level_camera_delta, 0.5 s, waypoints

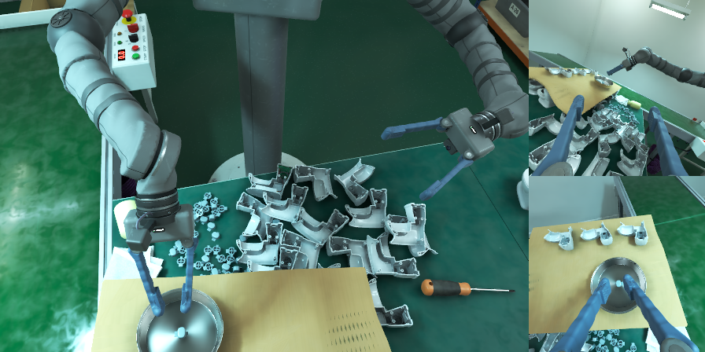R -153 659 207, 6 77 -63, -99 -3 -14, 26. L 273 620 463, -90 8 -42, -43 -24 87, 124. Camera 872, 0 82 57, 100 0 0

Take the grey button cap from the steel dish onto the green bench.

R506548472498504502500 L500500500
